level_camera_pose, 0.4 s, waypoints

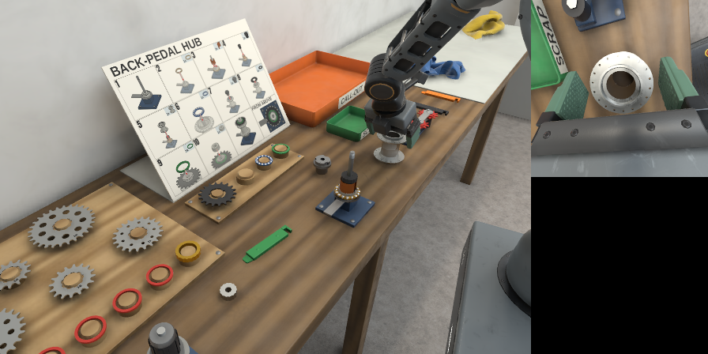R 293 479 823, 33 87 36, 74 0 -68, 86. Camera 548, -1 59 81, 100 2 0
R573620456533587536574500432086

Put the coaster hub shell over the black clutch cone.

R573620456533587536574500432059
